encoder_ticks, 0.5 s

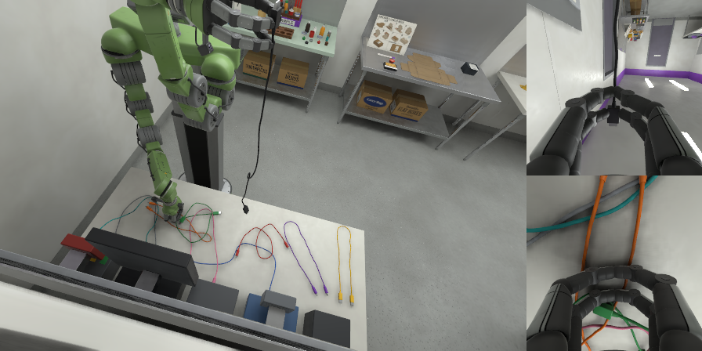R joints -39 3 52 43 139 121 -5, 453 101 0, 0 0 -100, -100 -3 0, 0, tips 18 -4 131, 18 5 131, -18 5 131, -18 -4 131. L joints -3 97 48 23 63 110 67, 469 425 938, 21 98 -4, -98 21 0, 0, tips 19 4 146, 18 -5 147, -18 -15 145, -18 14 146. Torso joints 745. Base. Camera 895 489 1124, -59 -2 -81, -22 96 14
1607,2081,2639,2538,3627,3421,1997,0,18,-4,131,18,5,131,-18,5,131,-18,-4,131,2010,3149,2595,2311,2770,3300,2805,0,19,4,146,18,-5,147,-18,-15,145,-18,14,146,745,0,0,2048

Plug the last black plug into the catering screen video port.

1607,2081,2637,2537,3627,3420,1998,0,18,19,109,18,-30,96,-18,-30,96,-18,30,95,2010,3150,2594,2311,2770,3300,2805,0,19,-34,116,18,46,96,-18,36,104,-18,-37,102,745,0,0,2048
